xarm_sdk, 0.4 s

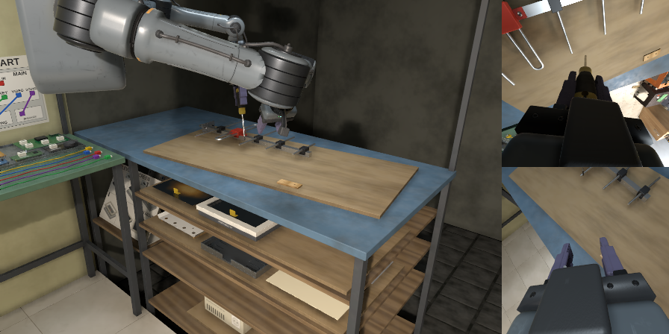R 501 91 212, 1 71 -71, 100 0 0, 50. L 522 450 212, 0 -28 -96, 12 -95 28, 33. Base. Camera 66 -1032 568, 29 88 -38, 95 -32 0
right.set_servo_cartesian([501.2, 91.0, 212.3, 179.7, -45.1, 90.0])
right.set_gripper_position(455)
left.set_servo_cartesian([521.5, 450.3, 212.1, 163.7, 2.0, 6.7])
left.set_gripper_position(296)
base.move(0.0, 0.0, 0.0)

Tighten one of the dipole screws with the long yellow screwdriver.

right.set_servo_cartesian([500.9, 91.2, 211.4, 179.8, -45.1, 89.8])
left.set_servo_cartesian([530.0, 551.7, 220.2, 174.2, 4.8, 39.3])
left.set_gripper_position(209)
base.move(0.0, 0.1, 0.0)
